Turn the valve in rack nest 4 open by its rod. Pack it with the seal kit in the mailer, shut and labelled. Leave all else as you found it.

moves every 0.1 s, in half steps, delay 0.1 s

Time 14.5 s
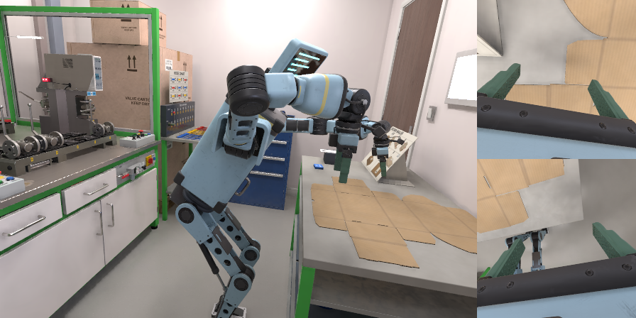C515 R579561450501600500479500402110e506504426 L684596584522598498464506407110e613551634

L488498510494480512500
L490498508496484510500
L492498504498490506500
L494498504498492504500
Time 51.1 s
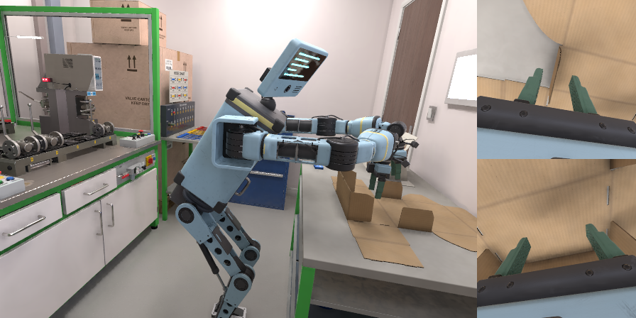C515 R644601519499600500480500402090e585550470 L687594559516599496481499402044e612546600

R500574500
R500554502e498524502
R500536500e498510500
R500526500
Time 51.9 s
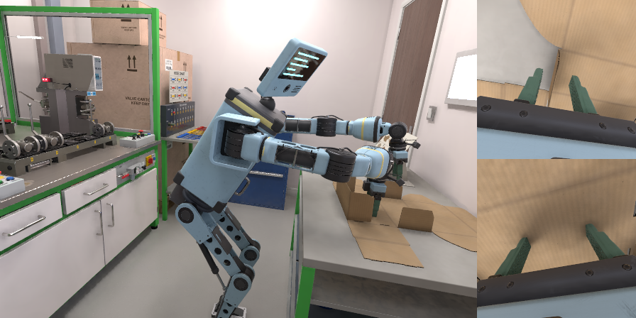C515 R644618519500600500480500402090e584559470 L688594558517598497480501402044e611546596

hold
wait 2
L506502500
hold
hold
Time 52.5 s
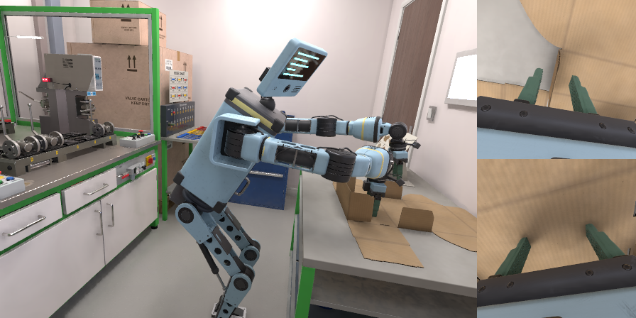C515 R644618519500600500480500402090e584559470 L688594558517598497480500402044e611546595

hold
L506512502
L510524502
L510536502e483512452
L508532500e477508448
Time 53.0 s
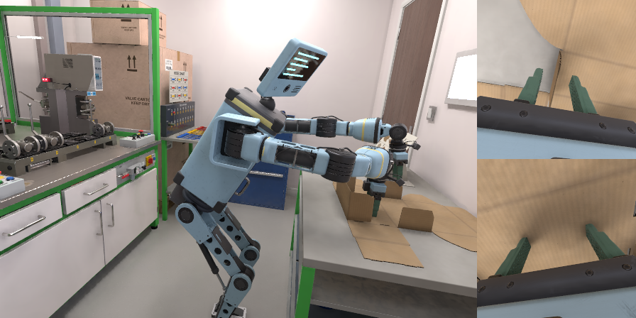C515 R644618519500600500480500402090e584559470 L689597559517598497480500402044e610547593

L504520502e483504464
hold
hold
hold
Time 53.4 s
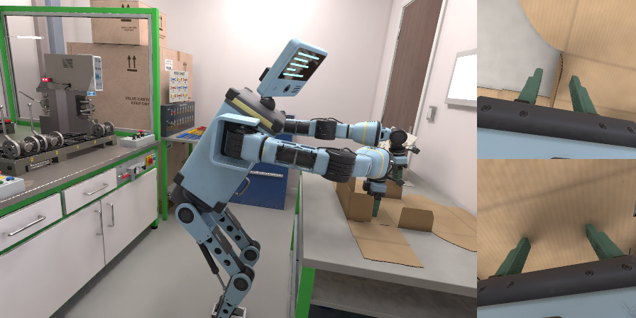C515 R644618519500600500480500402090e584559471 L690600559517598497480500402044e608548585

R498528500 L512502498500500496500e517506544
R498530500 L514502496498500492500
R498534500 L504504502496500490500
R498538500 L496512502496500490500
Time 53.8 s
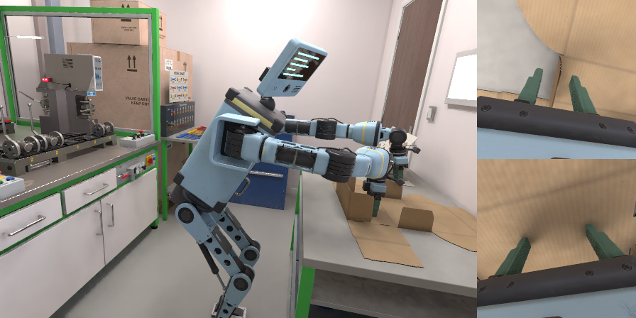C515 R644618519501600500480500402090e584559470 L691600559520598497480501402044e611549594

R498544500500498502500 L502524498496500490500
R498546500 L510536494498500492500
L514542492498500496500
R496548498 L514536492
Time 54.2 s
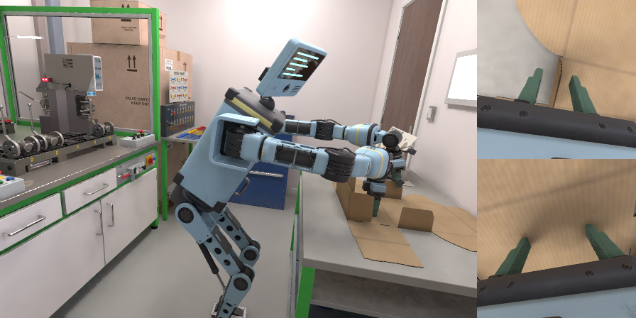C515 R644618519501600500480500402090e584559471 L690604558528596494480500402044e614553607

L510522494500500500500
L508510498
L506506498
hold
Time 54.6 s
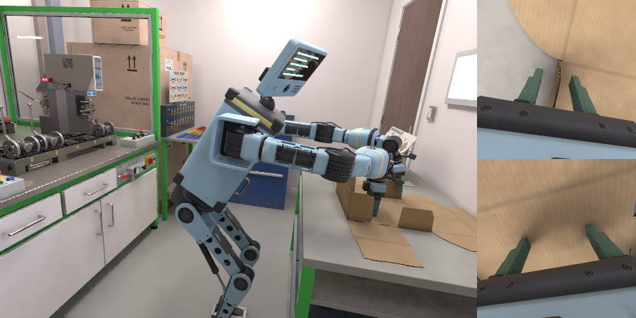C515 R644618519501600500480500402090e584559470 L692609557529596494480500402044e613555605

hold
L506504500500500500496
hold
L504504500500500500496
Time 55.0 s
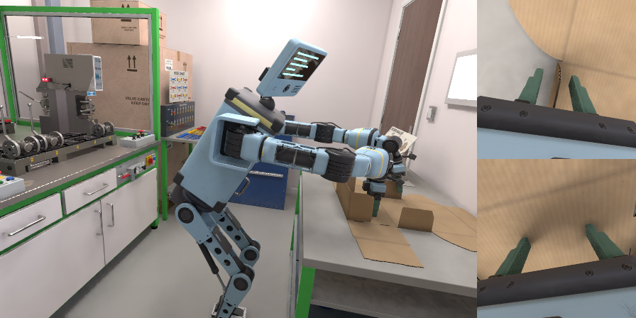C515 R644618519501600500480500402090e584559470 L692609557529596494480500402040e613556604

L504504498500500502496
hold
L504504498500500500496
hold
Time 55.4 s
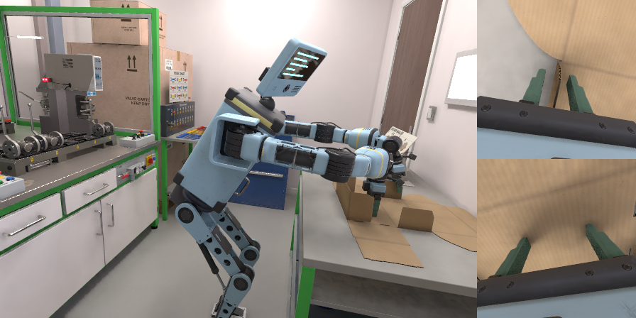C515 R644618519501600500480500402090e584559470 L692609557528596494480499402032e613556604

L506504500500500500496
hold
L504504498500500502496
hold
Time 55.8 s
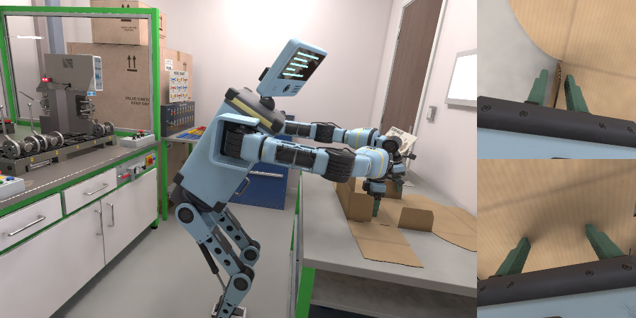C515 R644618519501600500480500402090e584559470 L692609557529596494480500402024e613556605

L506504498500500500496
hold
L504504500500500500496
hold
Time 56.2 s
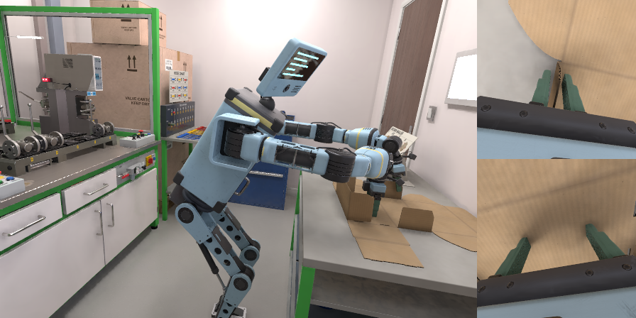C515 R644618519501600500480500402090e584559470 L692609557529595494480499402016e613556604

L504506500500500502496
hold
L506504498500500500497
hold
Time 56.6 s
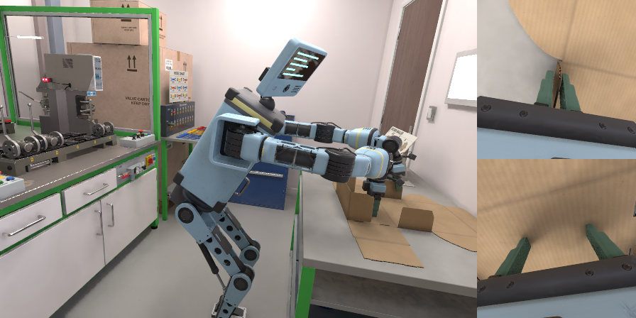C515 R644618519501600500480500402090e584559470 L692609557529596494480499402008e613556605

L506504500502500500497
hold
L504504500500500502500
hold
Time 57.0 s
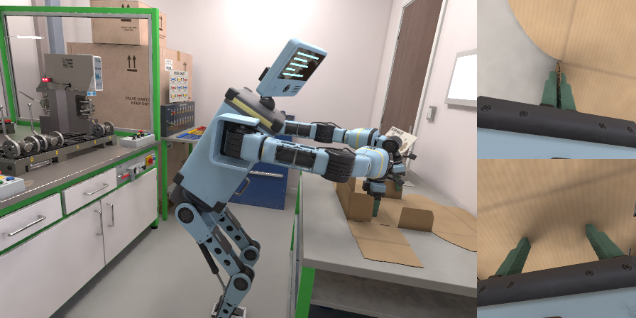C515 R644618519501600500480500402090e584559470 L692609557529595494480500402003e613556604

L504504500500500502497
hold
hold
L504504500502500500505
hold
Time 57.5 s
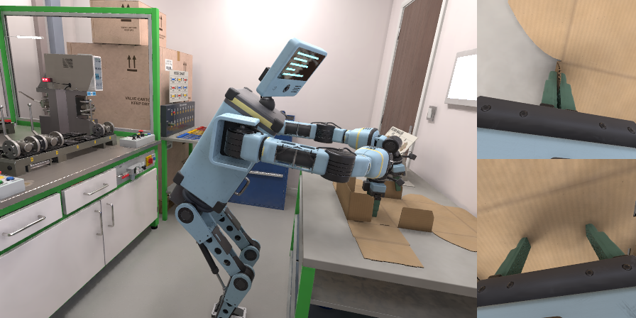C515 R644618519501600500480500402090e584559470 L692609557529596493480499402002e613556605

L502502502
L500498502
L494492502
L488484504
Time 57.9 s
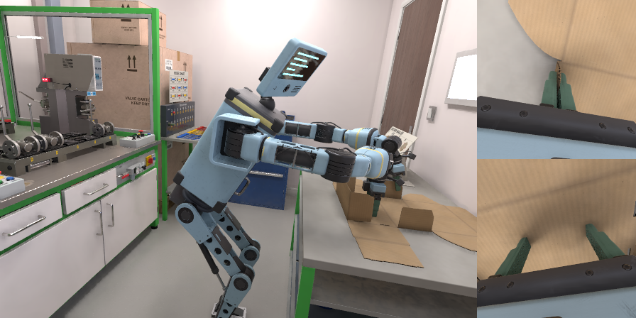C515 R644618519501600500480500402090e584559470 L691608557530595494480500402003e614556606

L480478506500500502505
L474474508
L466474509
L462476509502500504500e501480544
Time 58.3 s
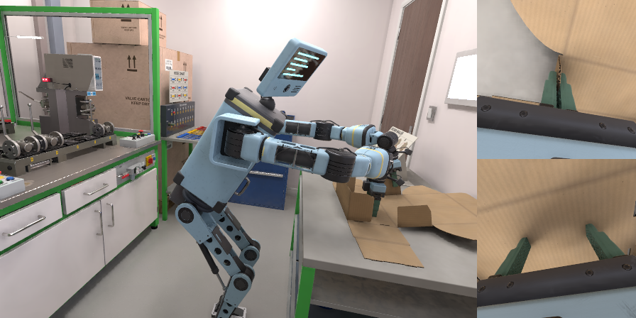C515 R644618519501600500480500402090e584559470 L687604558531595493480499402003e614554614

R498548498 L460478509
L456480509502500504500
L454486509502500502500
L452492509
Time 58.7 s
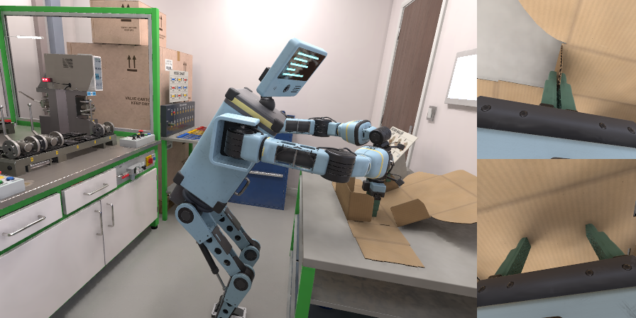C515 R644618519501600500481500402090e584559470 L678599560533594493481500402003e615551624

L450500511
L452506511502502504500
L452512511
L452518511502500506500e495500530
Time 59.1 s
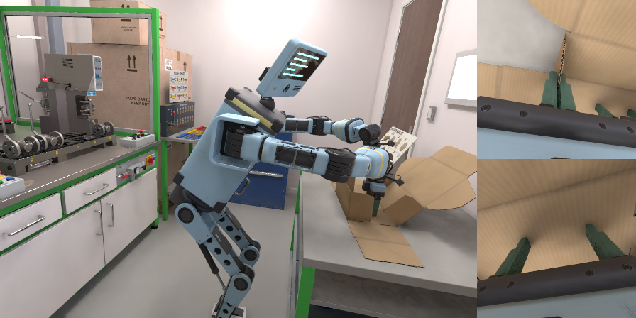C515 R644618519501600500481500402090e584559470 L669597562535593492480499402002e613551633

L454524511
L456528509502500504500
L460532509
L466534509
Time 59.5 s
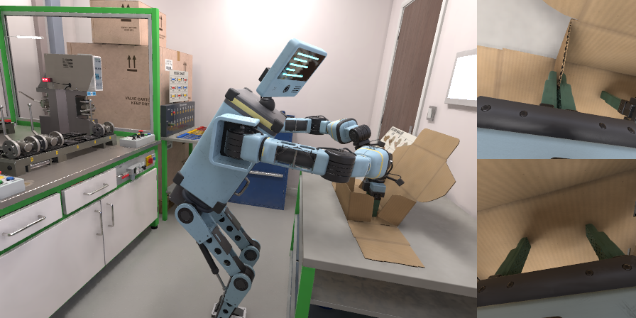C515 R644618519501600500481500402090e584559470 L659599564536593492480500402002e612551639

L472536508
L478532506
L486528504
L494524502500498504500
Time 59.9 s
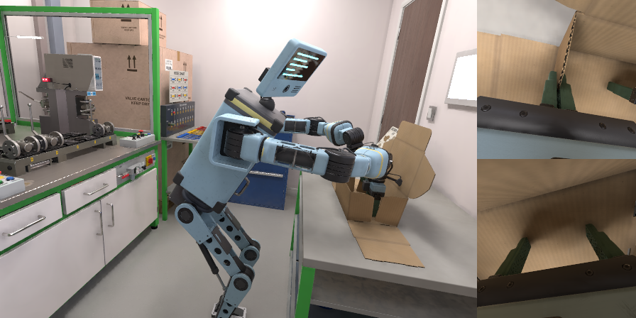C515 R644618519501600500481500402090e584559470 L653603565536593492479500402003e611554642

hold
hold
hold
L500520502500500504490
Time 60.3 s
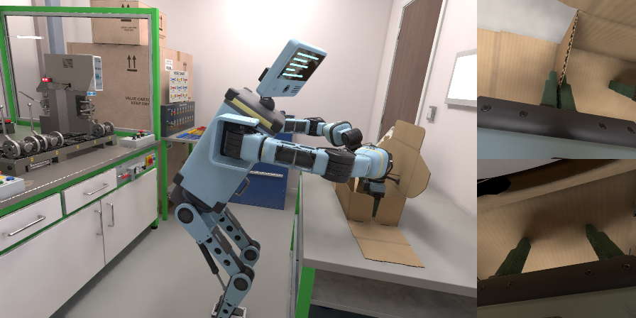C515 R644618519501600500481500402090e584559470 L652604565536593492480500402003e611554643

R498546498 L496524502
R500540498 L492528502
R498528496 L490530502502498508500
R498504492 L494528502
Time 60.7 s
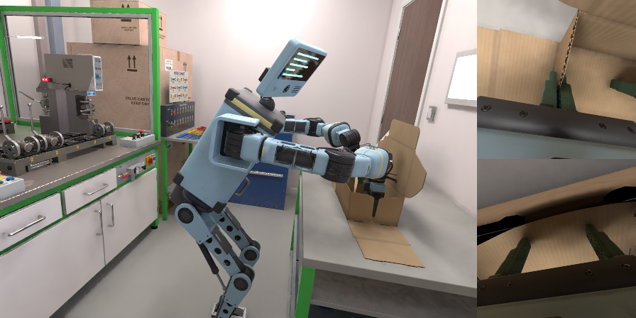C515 R644618519501600500481500402090e584559470 L651605565538592492480500402003e611555644

R498474488500500502460
R498434480500500502460e496462482
R498406474500500500460e494446476
R496402472500500500460e492446474
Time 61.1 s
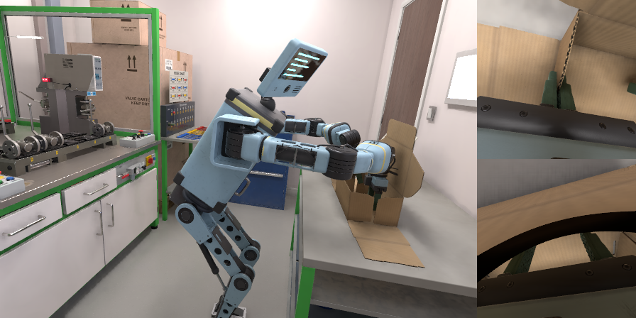C515 R643609516500600500481500402064e584556468 L651605565536593493480500402002e611555644

R493408470500500502460e490452478
R493418458500500502460
R491440442500502500472
R487472422
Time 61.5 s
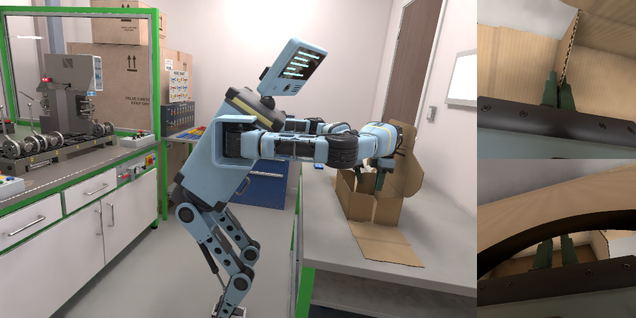C515 R641590508500600500481500402007e581545462 L651605565536593493480500402002e611554644

R484490406500500502500
R482502398e463500437
R482504398e459498439
R482502398e453500441
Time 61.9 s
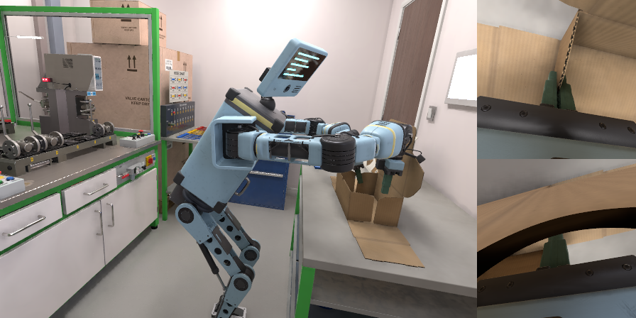C515 R638587488500600500481500402000e574544449 L651605565536593493480500402002e611555644

R484500398
R482508398
R482512398
R484520402
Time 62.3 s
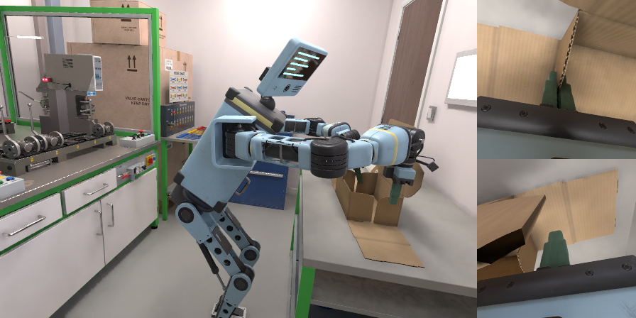C515 R633588465500600500481500402000e564545437 L651605565536593493480500402002e611555644

R484530404
R484538404e461512469
R484540406e464510473
R484540406e468516477
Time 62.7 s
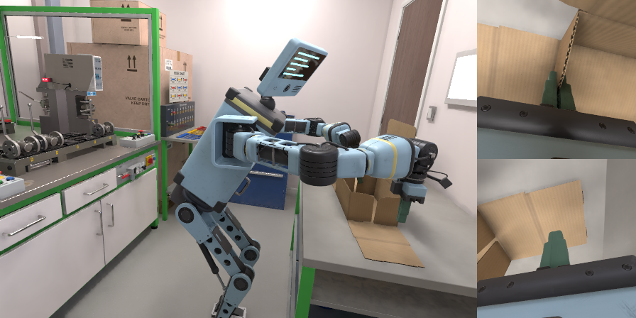C515 R630594444500600500481500402000e556548429 L651605565536593493480500402002e611555644

R484540410e472516480
R487534426e480510486
R491524446
R498512472
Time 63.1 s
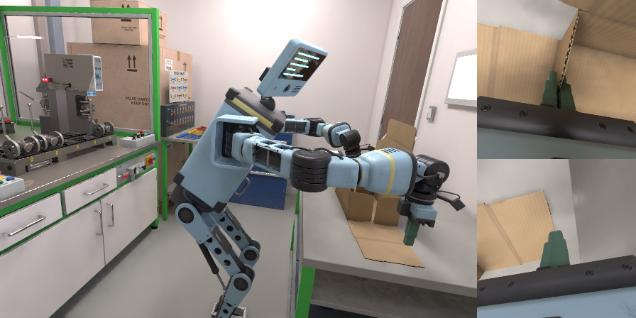C515 R626601427499600500481500402000e550551425 L651605565536593493480500402002e611555644

hold
hold
hold
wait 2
R506502502
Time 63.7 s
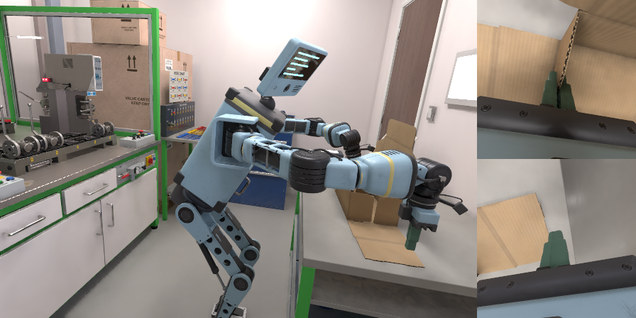C515 R626602424500600500481500402000e549551424 L651605565536593493480500402002e611555644

hold
hold
hold
R502518500
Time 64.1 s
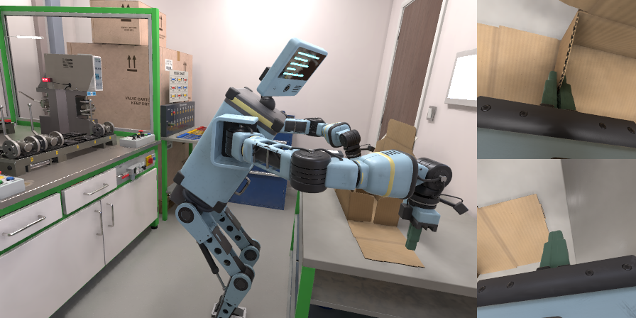C515 R626602425500600500481500402000e550551425 L651605565536593493480500402002e611555644

R502534500500498500500
R504550500
R504558500500498500500
R504554500
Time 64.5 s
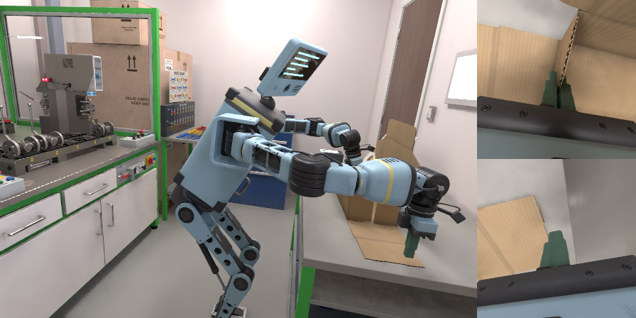C515 R626610425500600500482500402000e549554425 L651605565536593493480500402002e611555644

R502542500
R502530502
R502524502
R502516500
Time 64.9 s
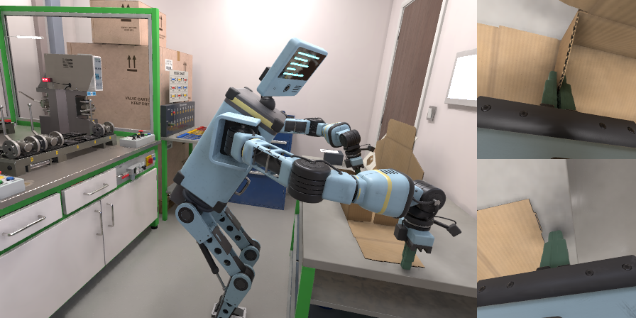C515 R627618425500600500482500402000e550558425 L651605565536593493480500402002e611555644

R502510500
R502508500
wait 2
R502506502
R502504504
R504504510
R506504516
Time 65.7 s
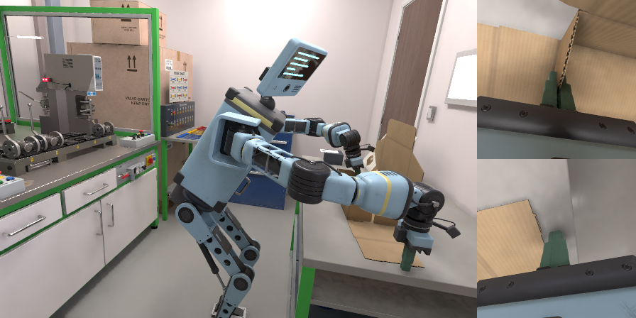C515 R627619425500600500482500402000e550558425 L651605565536593493480500402002e611555644

R506504520
R506504522
R506504518e504494502
R506502516
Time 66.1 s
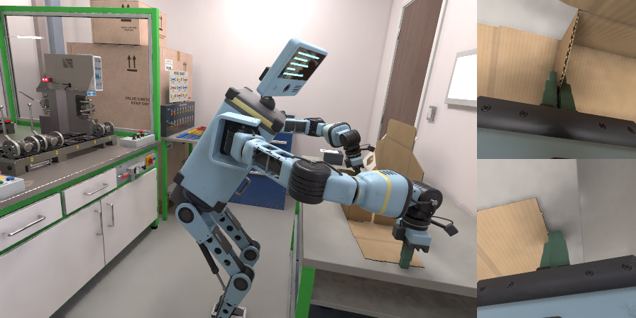C515 R627619428500600500482500402000e550559426 L651605565536593493480500402002e611555644

hold
hold
R504498510
R504494510
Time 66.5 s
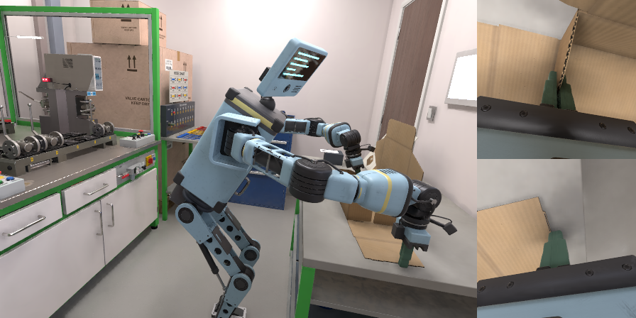C515 R627619428500600499482499402000e551558426 L651605565536593493481500402002e611555644

R506488510
R506486510
R506482510
R506478512
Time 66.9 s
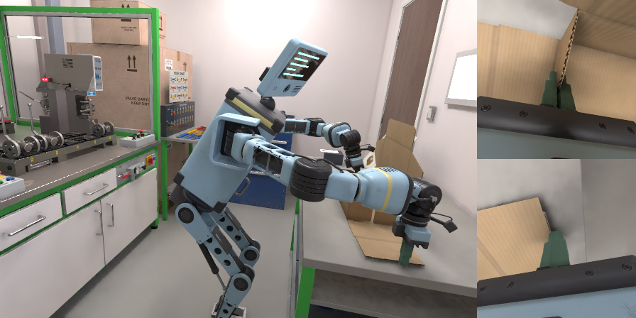C515 R627617429499600499482499402000e551557426 L651605566536593493481500402002e611555644

R506474514
R506468516
R506462520
R508460524
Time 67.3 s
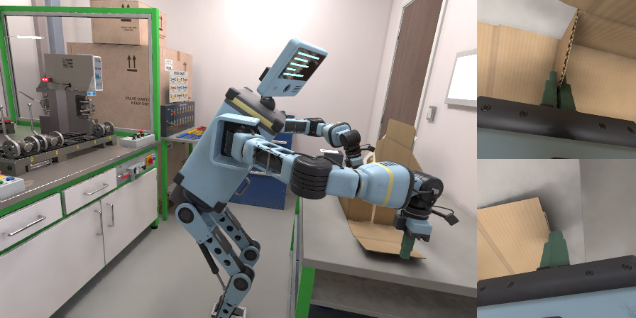C515 R627611430499600499482499402000e551555426 L651605566536593493481500402002e611555644

R511458530
R511456536
R513460544
R513466550
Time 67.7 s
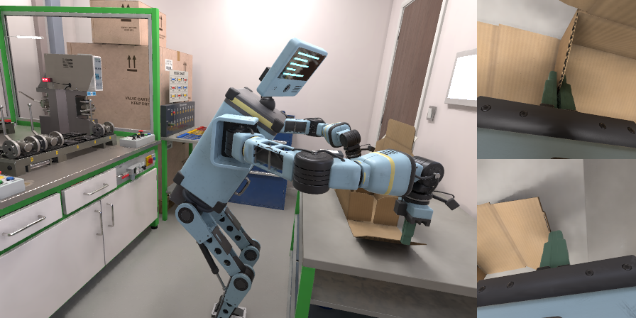C515 R628602434499600499481499402000e552552426 L651605566536593493481500402002e611555644

R515476558e516484512
R517488564
R517496568
R517496564
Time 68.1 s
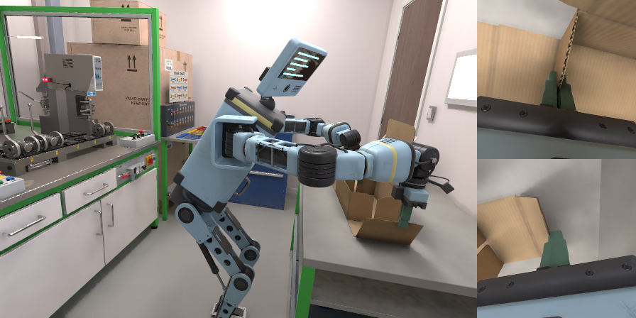C515 R630595445499600499482499402000e556548429 L651605566536593493481500402002e611555644

R517506564
R515508560
R513512548
R511510532
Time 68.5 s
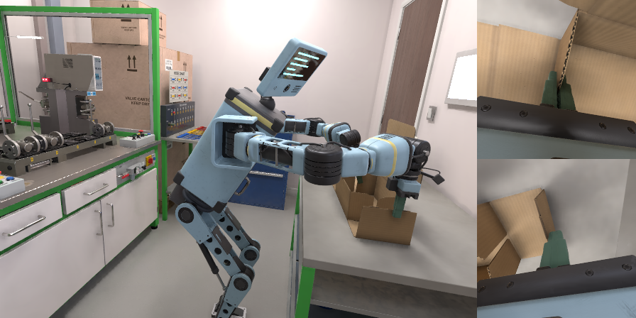C515 R633594458500600500482500402000e560548433 L651605566536593493481500402002e611555644

R506506518
R504502506
hold
hold
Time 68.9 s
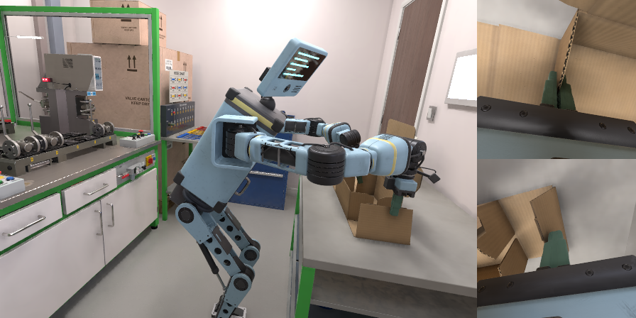C515 R634595463500600500482500402000e562549435 L651605566536593493481500402002e611555644

hold
R502514500e498498498 L500520500500502506500
R502526500 L500518500500502508500
R502540500 L502514498500502512500
R502550496 L504512498502502514500
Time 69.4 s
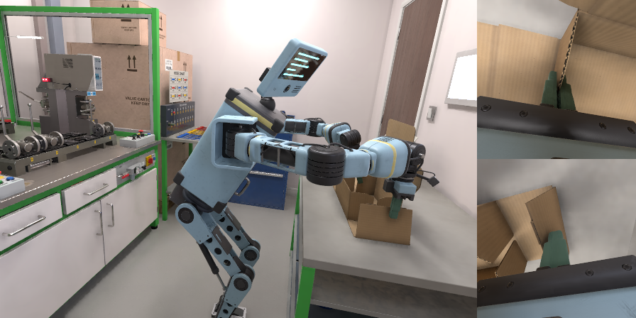C515 R634598463500600500482500402000e562549434 L651605566535594493481500402002e611555644

R500556490 L504510498502502516500
R500548484 L504510498500500514500
R500532490 L502512498500500510500
R500514496
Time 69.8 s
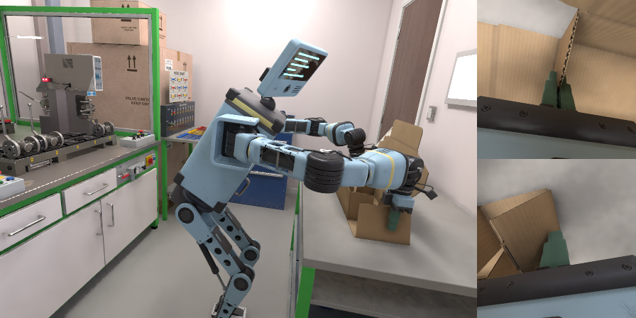C515 R633608460500600500482500402000e561554434 L652604566528596495481500402002e611554642

R502494504
R502480508
R506470514
R506466518
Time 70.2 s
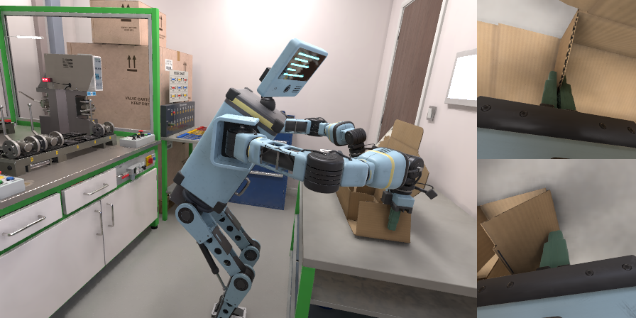C515 R633606461500600500482500402000e561554433 L652604566528596495481500402002e611554641

R506462522
R506460524502500500510e508476508
R508460526
R508462526500500500522
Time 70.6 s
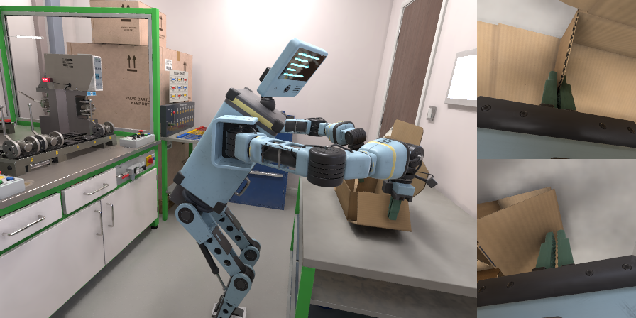C515 R634598465500600500482500402010e563550435 L652604566528596495481500402002e611554641

R508466526
R508468528500500500523
R509472530
R509478532500500500524
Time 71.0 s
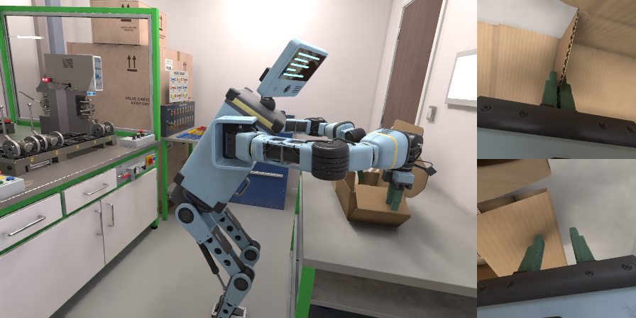C515 R635591471499600500482500402046e566547438 L652604566528596495481500402002e611554641

R511482536 L498516500498502500500
R511488538500500500509 L496518500498502498500
R511496544 L496518500498500498500
R511502546 L496518498498500500500
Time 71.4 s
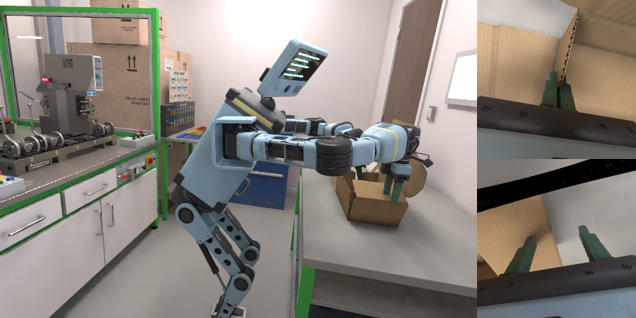C515 R637587479500600500482500402069e569545442 L651605566531595494481500402002e611554642

R511506544 L498518498500502500500
R511508538e512494520 L500516500500502502500
R509514534
R508518528500500500494
